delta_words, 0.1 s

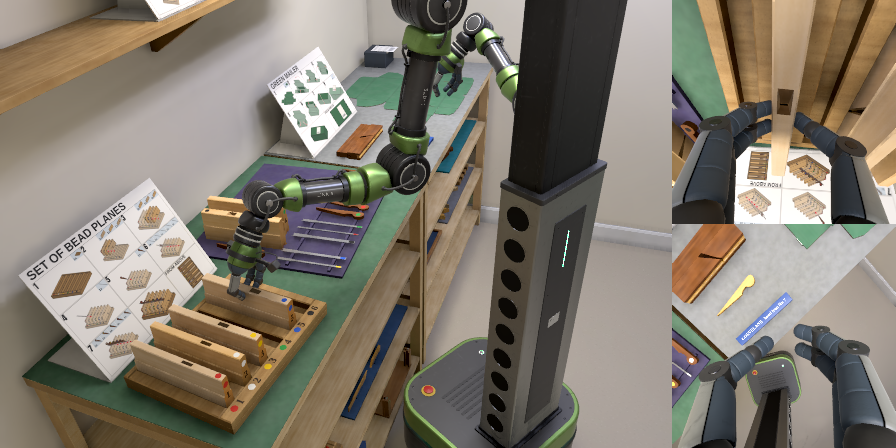R 301 753 1883, -16 94 30, 89 0 46, 22, tips 0 -20 146, 12 19 147, -12 19 147. L -275 868 1049, -15 98 13, -49 4 -87, 17, tips 0 17 145, 12 -18 146, -12 -18 146. Base. Camera 972, -4 55 83, 100 8 0

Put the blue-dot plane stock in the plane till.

R right 0 close 1t500500500i500500500m500500500 L right 1 down 1 close 14t500498500i500502500m500501500
